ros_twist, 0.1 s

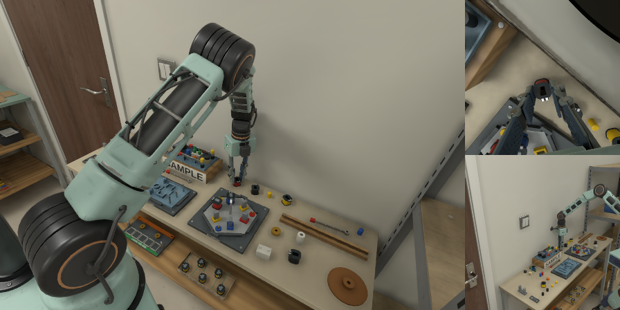R 544 235 875, 0 0 -100, 97 -23 0, 29. Base. Camera 58 -297 1467, 54 63 -56, 78 -62 6

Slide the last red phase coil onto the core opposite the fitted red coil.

twist: {linear: {x: 0.000, y: 0.000, z: 0.044}, angular: {x: 0.00, y: 0.00, z: 0.00}}
gripper: {position: 0.023}
cmd_vel: {linear: {x: 0.000, y: 0.000}, angular: {z: 0.00}}
